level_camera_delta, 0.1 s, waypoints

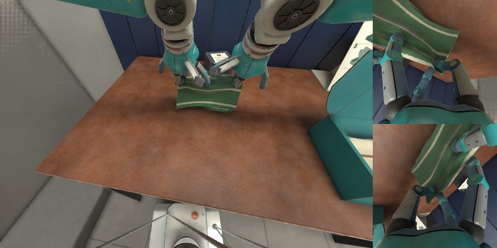R 145 205 324, 7 87 48, 31 -48 82, 0, tips 0 -5 121, 76 0 122, 0 8 122, -75 0 122. L -8 209 345, 6 88 46, -31 46 -83, 0, tips 0 8 121, 76 0 122, 0 -6 119, -75 0 122. Base. Head 0 52. Camera 352, 0 79 61, 100 0 0

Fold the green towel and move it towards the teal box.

R501503507510500499500t500513492i500500500m500479486r500500500 L501502507510501498499t500489493i500500500m500514491r500500500 B499500499 E499500
